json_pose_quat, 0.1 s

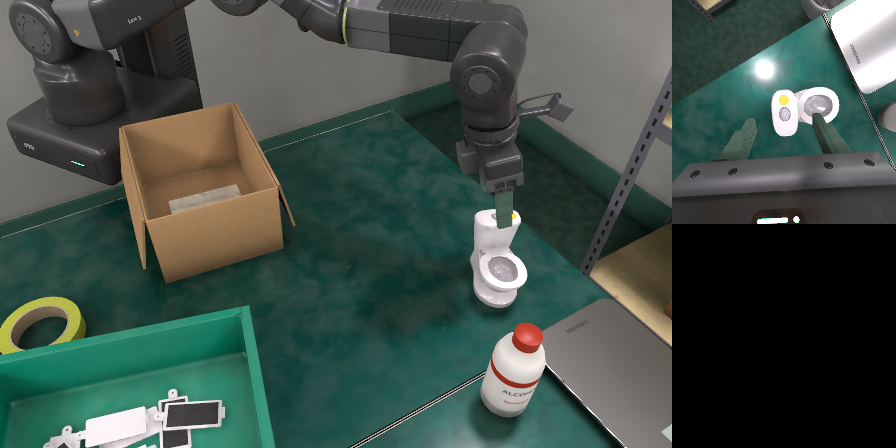R 75 820 889, -12 21 -97, 86 51 0, 70. Camera 726 874 1434, -65 -31 -70, -43 90 0
{"arm": {"position": [0.075, 0.820, 0.889], "rotation": [0.105, -0.489, -0.864, -0.061], "gripper": 0.070}}

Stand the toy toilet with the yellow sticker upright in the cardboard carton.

{"arm": {"position": [0.074, 0.821, 0.884]}}
